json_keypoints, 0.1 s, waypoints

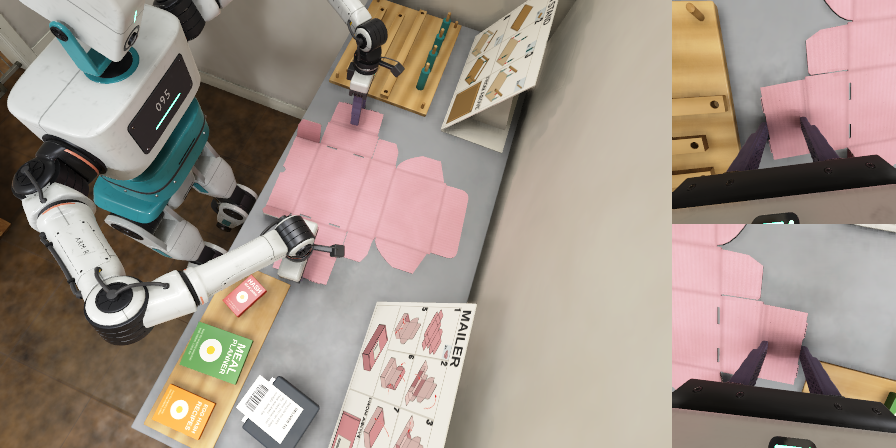R 500 -143 22, 0 9 -100, 4 -100 -9, 60. L 481 350 21, 1 -9 -100, 4 -100 9, 60. Base. Camera 629 -389 959, -9 37 -92, 94 34 5
{"right": {"points": [500.5, -153.4, 141.7, 498.7, -103.3, 25.6, 501.9, -182.9, 18.7]}, "left": {"points": [479.8, 359.8, 140.6, 482.3, 309.8, 24.5, 479.0, 389.4, 17.6]}, "base": [0.0, 0.0, 0.000]}

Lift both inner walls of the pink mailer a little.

{"right": {"points": [501.0, -155.9, 134.8, 498.9, -106.5, 18.4, 501.9, -186.0, 11.9]}, "left": {"points": [479.3, 362.5, 133.7, 482.2, 313.1, 17.3, 478.9, 392.5, 10.8]}, "base": [-0.4, -0.1, 0.000]}
